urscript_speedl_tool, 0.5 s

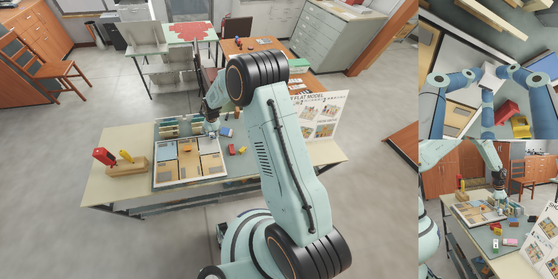R 11 697 506, 0 100 6, 99 -1 16, 24, tips 0 -18 145, 18 10 146, -19 9 146. Base. Camera 774, 0 83 56, 100 0 0

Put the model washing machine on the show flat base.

speedl(in_tool([-0.001, 0.001, 0.021, 0.00, -0.03, 0.01]), a=5)
rq_move(238)
set_thumb([0.000, 0.000, 0.000])
set_index([0.000, 0.000, 0.000])
set_middle([0.000, 0.000, 0.000])
set_base([0.000, 0.000, 0.000])
